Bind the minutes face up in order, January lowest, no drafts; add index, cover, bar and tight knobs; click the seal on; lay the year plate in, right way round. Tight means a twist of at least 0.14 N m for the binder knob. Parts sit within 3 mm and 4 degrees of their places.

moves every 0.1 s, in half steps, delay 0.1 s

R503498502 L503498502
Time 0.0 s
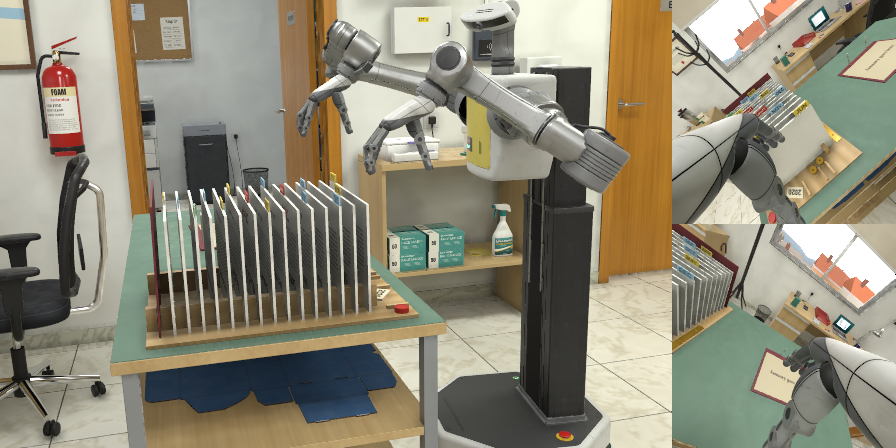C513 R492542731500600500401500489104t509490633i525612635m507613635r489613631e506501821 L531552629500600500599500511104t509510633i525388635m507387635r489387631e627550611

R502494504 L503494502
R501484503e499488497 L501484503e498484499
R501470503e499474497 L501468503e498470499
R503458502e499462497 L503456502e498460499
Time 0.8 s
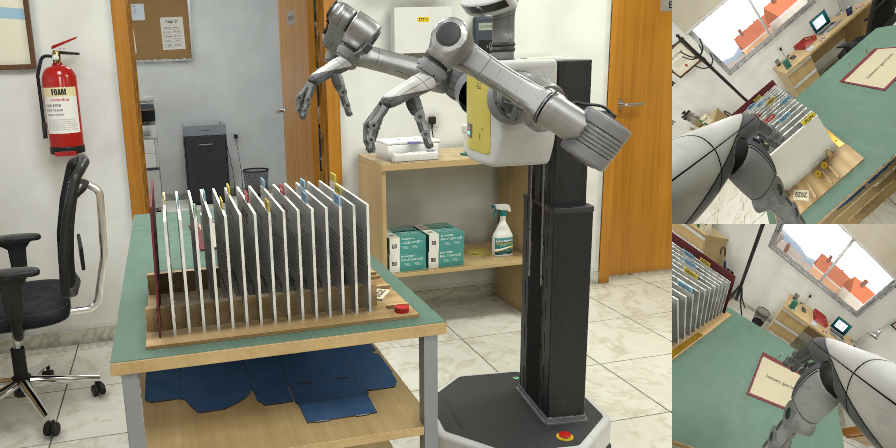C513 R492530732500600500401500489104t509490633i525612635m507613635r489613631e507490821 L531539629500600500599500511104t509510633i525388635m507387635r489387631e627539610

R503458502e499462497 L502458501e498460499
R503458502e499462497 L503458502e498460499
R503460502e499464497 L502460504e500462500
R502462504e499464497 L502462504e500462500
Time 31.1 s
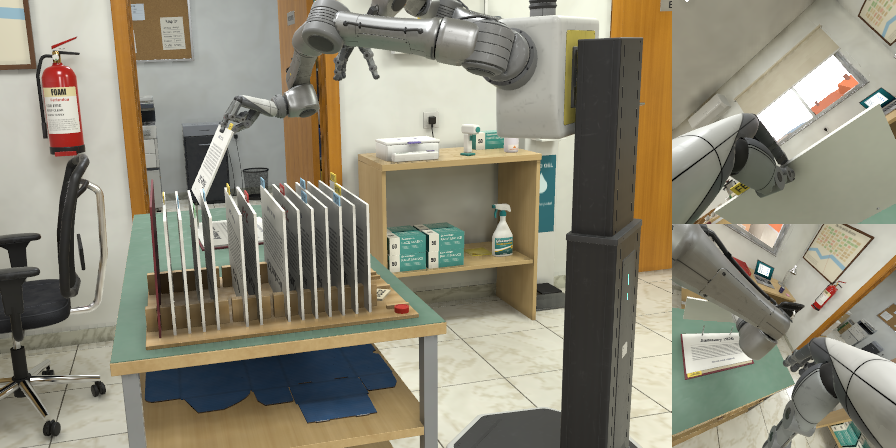C513 R513508765500600500419500558104t509490633i525612635m507613635r489613631e583466821 L422543754432570478567572521000t518456633i518442635m507451567r488454560e497477699

L503514502t503469484e509518530
L504508498499500504500t503469484e506512519
L504502498t503469484e504512512
L506502499t503470485e502514508
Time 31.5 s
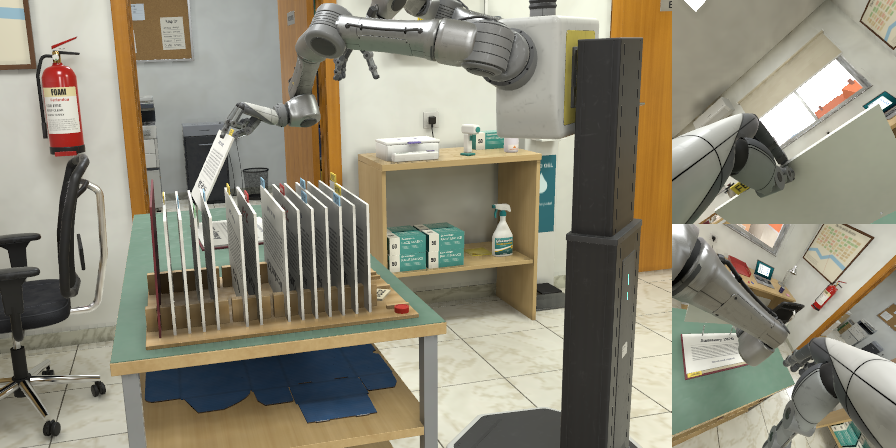C513 R513508765500600500419500558104t509490633i525612635m507613635r489613631e583466821 L422546754429567478564575520000t518456633i518442635m507451567r488454560e498479704

L503500499t503470485e502512508
Lt503470485e502510508
Lt503470485
Lt503470485
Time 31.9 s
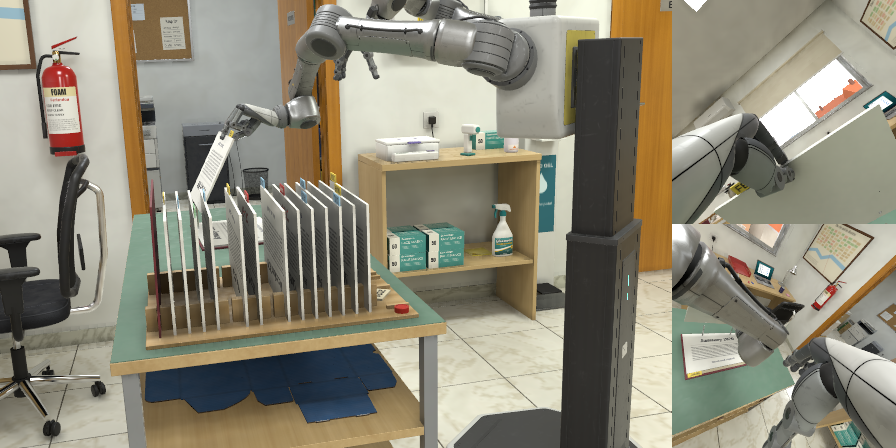C513 R513508765500600500419500558104t509490633i525612635m507613635r489613631e583466821 L422547754429567478564575520000t518456633i518442635m507451567r488454560e499480705

Lt503470485
Lt503470485
Lt503470485
Lt503470485
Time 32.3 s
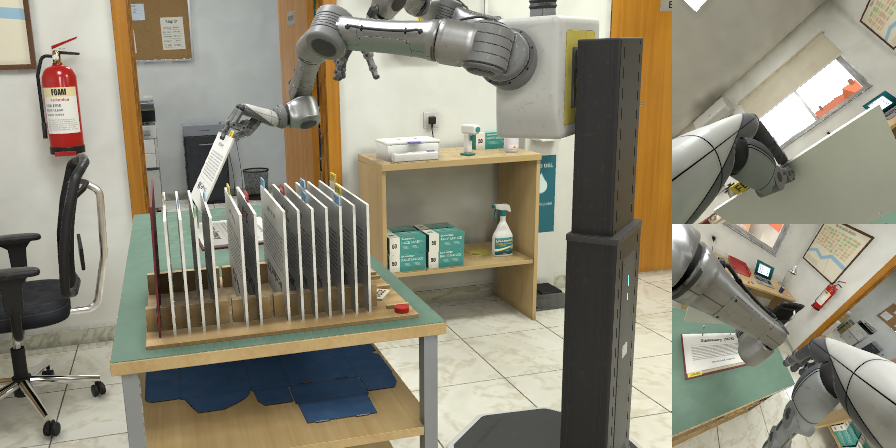C513 R513508765500600500419500558104t509490633i525612635m507613635r489613631e583466821 L422547754429567478564575520000t518456633i518442635m507451567r488454560e499480705

L502508497499500502500t503470485
L499528494498500506500t503470485
L510542500498500511500t503470485
L533544508498500511500t503470485
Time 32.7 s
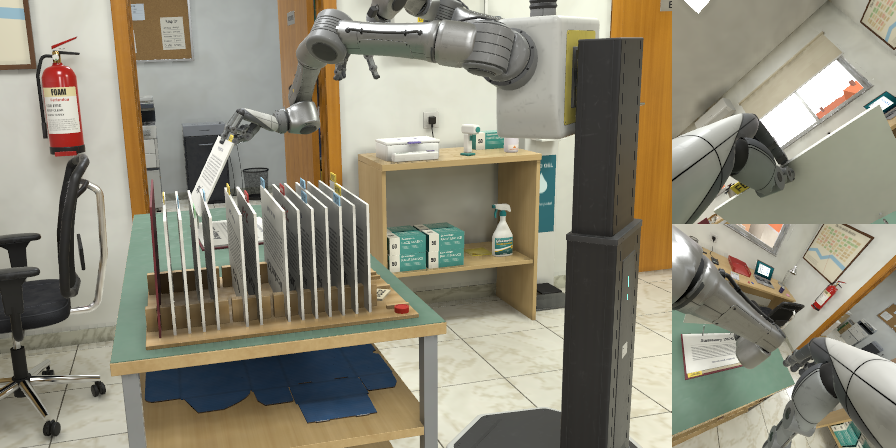C513 R513508765500600500419500558104t509490633i525612635m507613635r489613631e583466821 L422551754427565477562576520000t518456633i518442635m507451567r488454560e499482705

L553540514498500511500t503470485e522534549
L562540515495500514500t503470485e531534555
L561538517495500514500t503470485
L556542517495500514500t503470485
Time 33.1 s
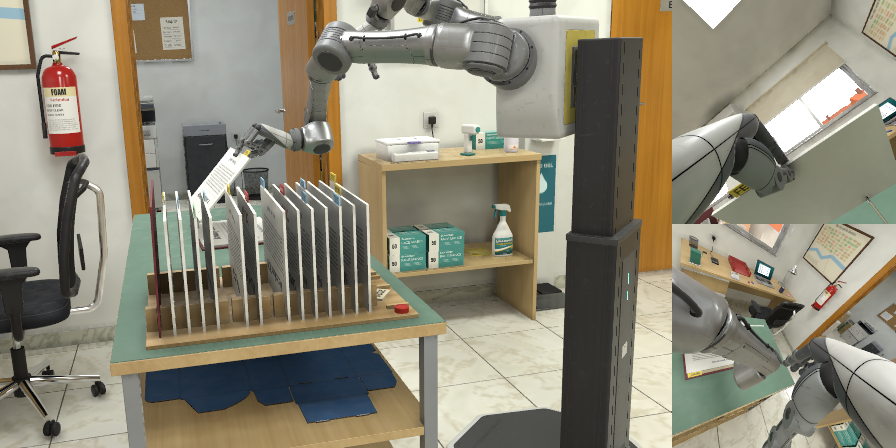C513 R513508765500600500419500558104t509490633i525612635m507613635r489613631e583466821 L432561757422558476555582517000t517456633i518442635m507451567r488454560e502489714

L550546512495500514500t503469485e536554551
L548552508495500514500t503469485e540560551
L543554508495500514500t503469484
L537556506495498511500t503468484
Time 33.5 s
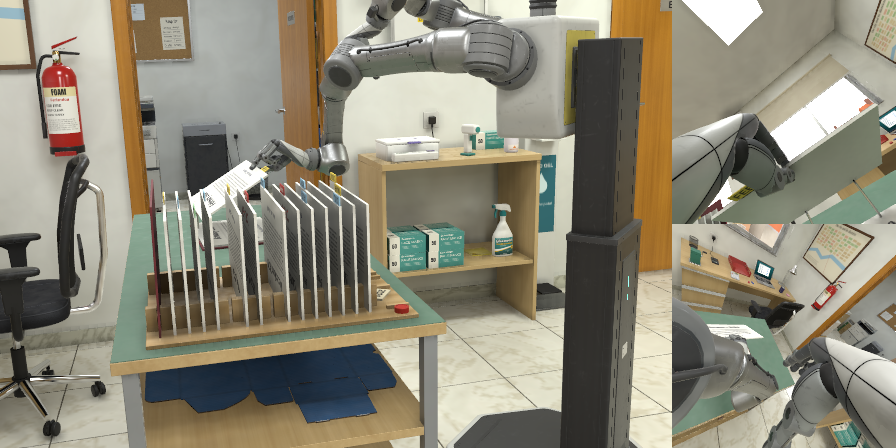C513 R513508765500600500419500558104t509490633i525612635m507613635r489613631e583466821 L441571759416548474546587515000t517457634i518443635m507451567r488454560e509500723

L528558505497498512500t504467484
L519558503498500511500t504467484
L512544501497500508500t504467483
L506520499t504466483i507532481
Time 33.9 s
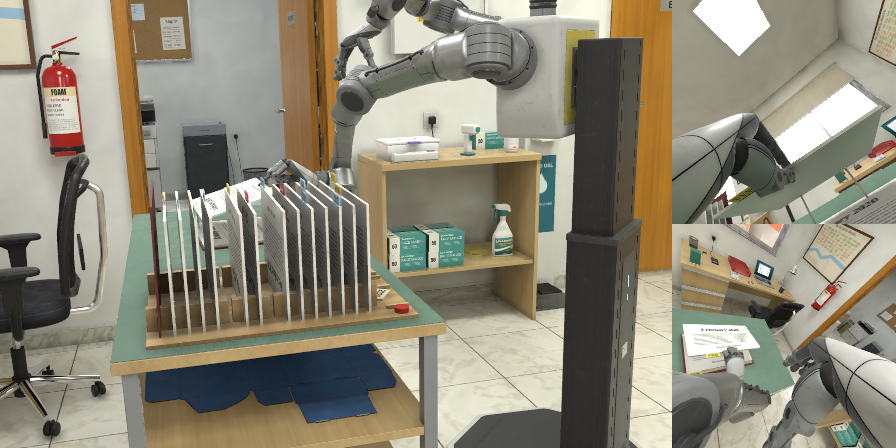C513 R513508765500600500419500558104t509490633i525612635m507613635r489613631e583466821 L446584760413541473539591513000t517459634i518444635m507451567r488454560e516516728

Lt504466482
L504496498t504466482
Lt504466483
L506496499501500498500t502481493i503516493
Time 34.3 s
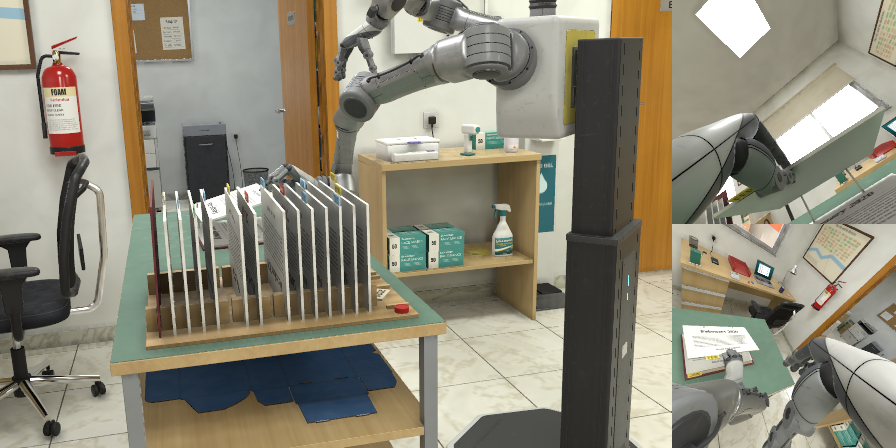C513 R513508765500600500419500558104t509490633i525612635m507613635r489613631e583466821 L446586760413540472538592512000t517460634i518445634m507451567r488454560e518520729

L510502500t500499500i500499500
L508514498501502496500t500499500
L502528497502502489500t500499499i500498500
L501532496505500486500t500499499i500499500
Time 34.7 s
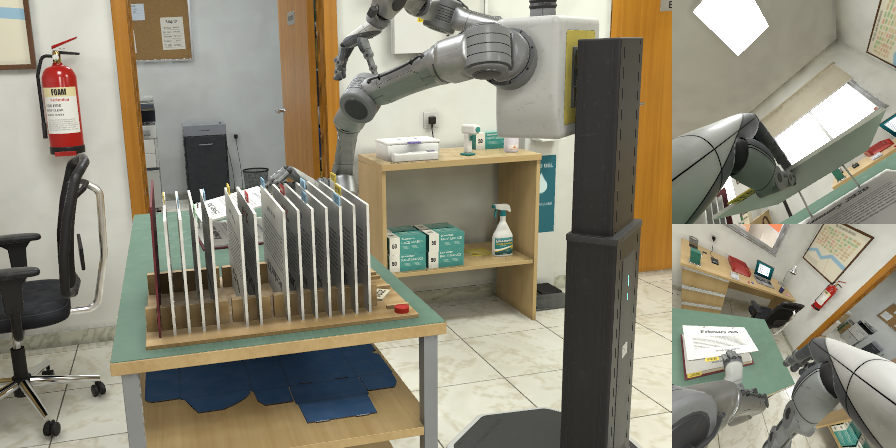C513 R513508765500600500419500558104t509490633i525612635m507613635r489613631e583466821 L447589760413542473540591512000t516462635i518443635m507451567r488454560e518521729

L507520497506500485500t500499499i499498500
L506510499504500483500t500502499i499495500m500500501r500500501
L498506499504500483500i499494500m500500502r500502505
L495528497506500485500i499495501m500501508r501503507
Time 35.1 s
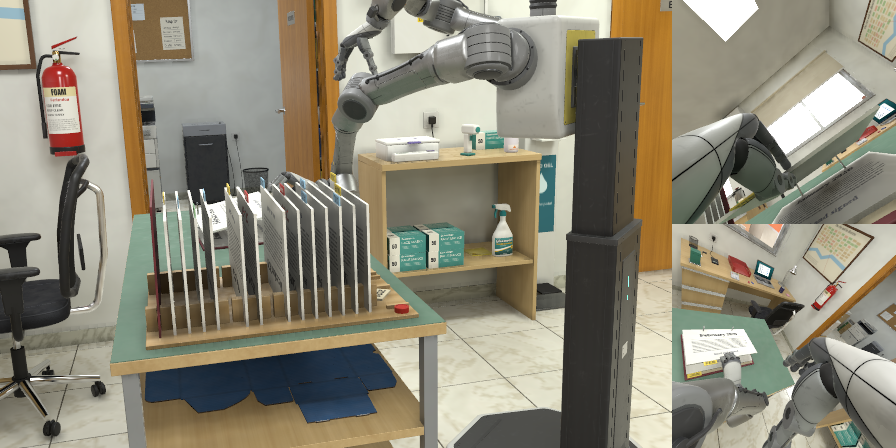C513 R513508765500600500419500558104t509490633i525612635m507613635r489613631e583466821 L447594760419553475551585515003t516464634i517440635m507451568r488454561e517521727

L498566496506500485500i499497501m500501505r501503507
L514572500505500486500t500499500m500501508r501501506
L538538509503502488500i500499500m500500506r500500504
L558500510505502486500t500497499i500503499r500499503
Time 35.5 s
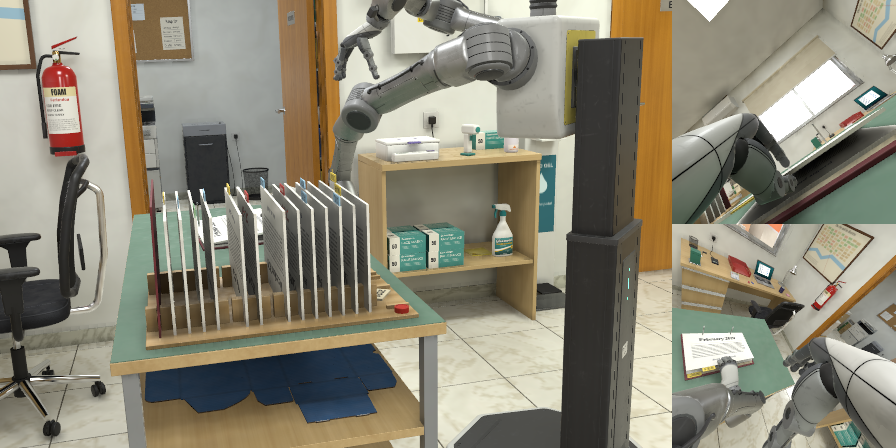C513 R513508765500600500419500558104t509490633i525612635m507613635r489613631e583466821 L448607761425562476559579519006t516466634i517435636m507453576r490457569e518527726

L567476504506500485500t501490498i502510497m500500501r500499500
L560460480505500482500t501483495i503518494m500500497r500500497
L541444443505500479500t500503501i500498501m499500501r500500501e437410455
L527436417506500477500t499504502e427400429
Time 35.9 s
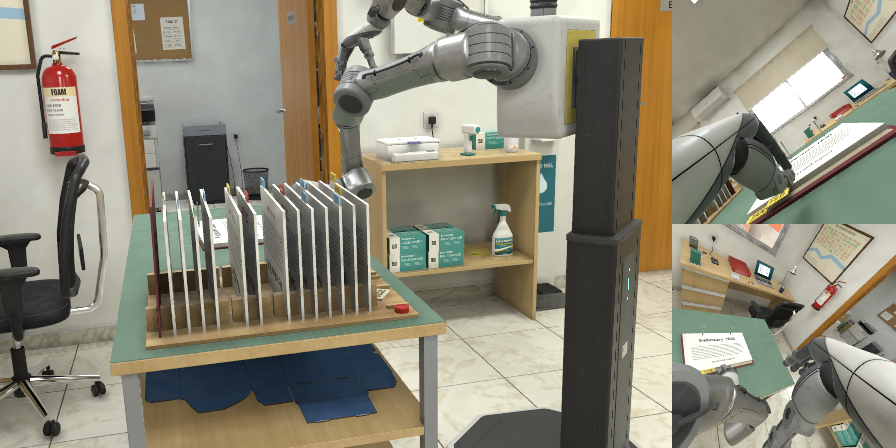C513 R514508765500600500419500558104t509490633i525612635m507613635r489613631e583466821 L461601759433571480568570521000t517457632i518445633m507453577r489456569e513517725

L521434408507500476500t499502501i499497501m500500501r500500501
L520432407505498475500t500491497i501509497m500500497r500500497
L520432407505498475500t500499500i500499500m500500501r499500500
L521432408505500475500t499502501i499495501m500500502r500500501
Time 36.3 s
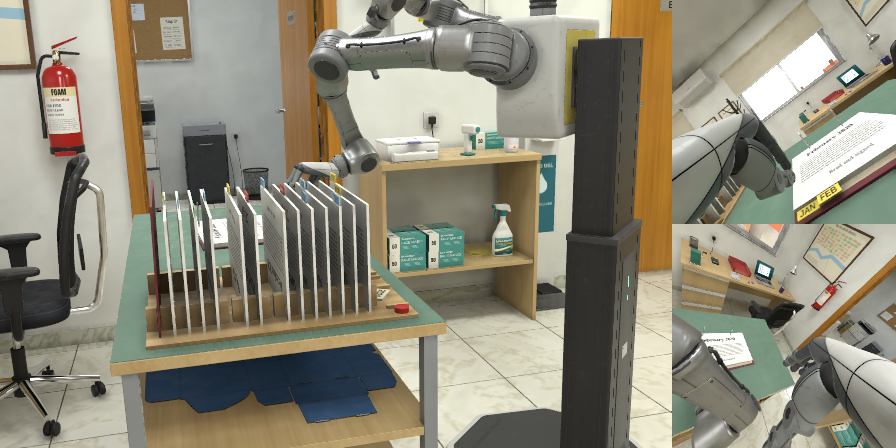C513 R513508765500600500419500558104t509490633i525612635m507613635r489613631e583466821 L466588740446583485580556523000t517458633i518444633m507453578r489456569e499494708

L521432408505500475500i499494502m500500502r500500502
L520432407504498476500
L520432407504498476500
L520434407505500475500
